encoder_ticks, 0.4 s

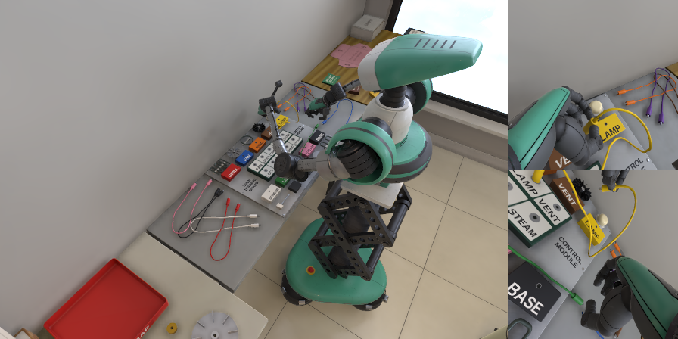R joints 44 81 -70 135 31 -67 56, 361 -283 890, -10 -25 -96, 99 10 -12, 14, tips 17 27 106, 17 67 108, 6 44 74, -10 40 66, -21 39 59. L joints 49 1 -47 71 44 -61 48, 533 -165 935, -29 -59 -76, -96 21 21, 1, tips 18 -35 106, 18 -58 107, 7 -45 63, -10 -43 56, -22 -42 51. Torso joints 317. Base. Camera -98 951 1942, 37 -55 -75, -83 -56 0
2554,2972,1249,3587,2402,1280,2684,14,17,27,106,17,67,108,6,44,74,-10,40,66,-21,39,59,2600,2054,1512,2852,2552,1357,2597,1,18,-35,106,18,-58,107,7,-45,63,-10,-43,56,-22,-42,51,317,0,0,2048

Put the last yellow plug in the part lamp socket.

2476,2973,1188,3566,2160,1334,2807,14,17,27,106,17,68,107,6,44,74,-10,40,66,-21,39,59,2605,2021,1395,2808,2440,1565,2776,0,19,-44,102,20,-47,101,7,-45,63,-10,-43,56,-21,-42,51,317,0,0,2048
